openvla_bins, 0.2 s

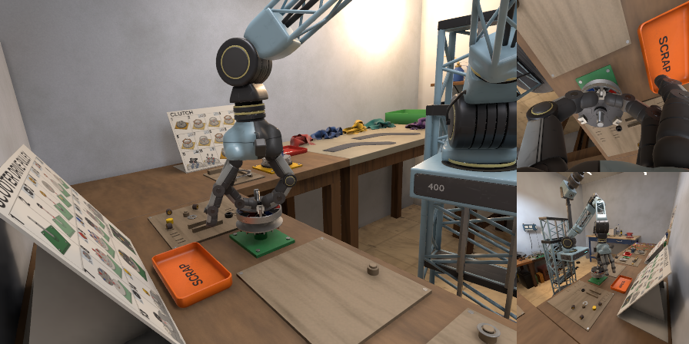R 0 70 627, 9 96 25, -99 11 -9, 8, tips 0 -19 158, 30 95 175, 0 12 160, -30 102 174. Base. Camera 321, -9 -96 -26

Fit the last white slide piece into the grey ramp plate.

128 128 128 128 128 128 15 128 125 130 128 128 128 128 132 130 128 126 130 128 128 128
